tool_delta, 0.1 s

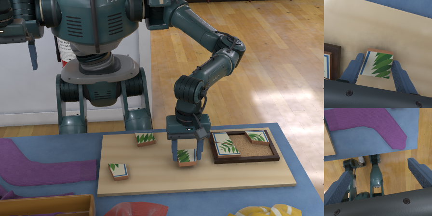R -401 468 921, 0 100 0, -99 0 -17, 110. L 63 692 822, 0 100 0, -100 0 -7, 54. Base. Camera 738, 0 55 84, 100 1 0

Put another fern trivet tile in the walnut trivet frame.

R500500500 L493486478500500484488 B500500500
